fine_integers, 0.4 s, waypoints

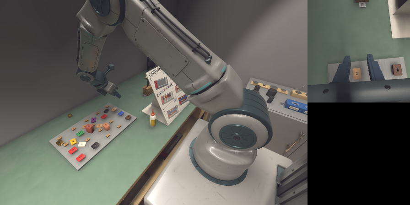R 618 -80 117, 1 -53 -84, -100 -2 0, 31. Base. Camera 82 300 562, 46 -63 -62, -80 -60 1
61763,-7976,11660,19173,-18876,5545,3137,0,0,0

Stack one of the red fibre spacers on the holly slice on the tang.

62572,655,8492,19311,-18798,5591,3079,1,0,0
